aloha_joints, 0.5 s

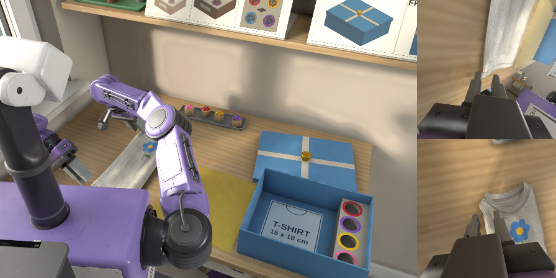R joints 105 -10 59 46 -50 -100 105, 641 -10 40, 27 -33 -90, -40 -89 20, 29. L joints 150 12 7 120 54 -62 -30, 386 99 42, -24 -67 -70, -24 -66 71, 23. Torso joints 566. Base. Camera -364 -311 841, 77 4 -64, 7 -100 1
[2.615, 0.210, 0.119, 2.087, 0.944, -1.089, -0.521, 0.24, 1.839, -0.171, 1.034, 0.810, -0.873, -1.740, 1.836, 0.31, 0.566, 0.000, 0.000, 0.000]

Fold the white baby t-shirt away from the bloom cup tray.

[2.700, 0.133, 0.120, 2.073, 0.901, -1.120, -0.437, 0.31, 1.908, -0.096, 1.069, 0.931, -0.871, -1.689, 1.802, 0.36, 0.566, 0.000, 0.000, -0.001]
